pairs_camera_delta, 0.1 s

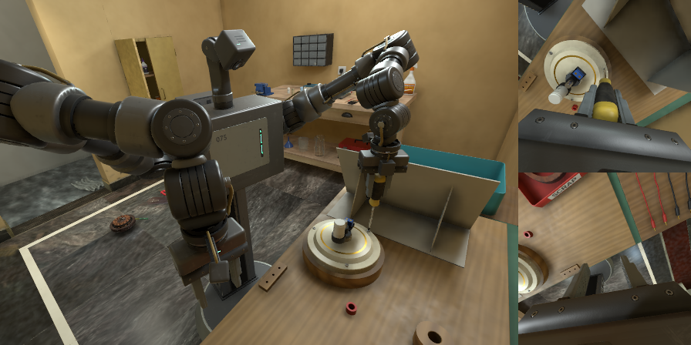R -70 206 442, 8 88 47, -82 32 -47, 56. L 329 55 702, 7 87 48, 99 -1 -13, 29. Base. Camera 634, -7 -87 -48

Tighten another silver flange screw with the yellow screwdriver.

R: position x=+1 y=+1 z=+0 | L: position x=-1 y=+3 z=+2 rotation rx=+2.0 ry=+24.5 rz=+13.4 grip=-29 | base forward=+0 left=+0 turn_left=+0.0
